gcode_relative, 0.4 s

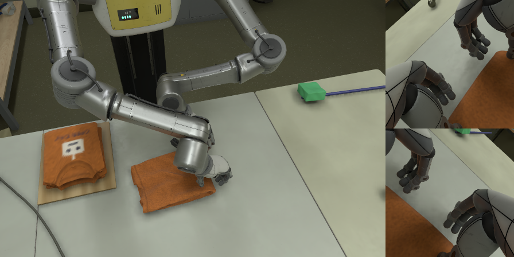R 656 66 53, 0 -14 -99, -18 98 -13, 40, tips 14 23 134, 25 79 135, 7 79 135, -11 79 131. L 524 64 53, 0 -14 -99, -37 -92 13, 40, tips 14 -23 134, 24 -79 135, 6 -79 135, -11 -79 131. Base. Camera 1101 -144 905, -60 21 -77, 32 95 0

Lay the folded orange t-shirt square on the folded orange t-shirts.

T1 G91 G1 X-1.3 Y0.9 Z-21.4 A0.0 B0.0 C0.3 S40.2
T2 G91 G1 X0.3 Y0.7 Z-21.7 A0.0 B0.1 C-1.6 S40.2
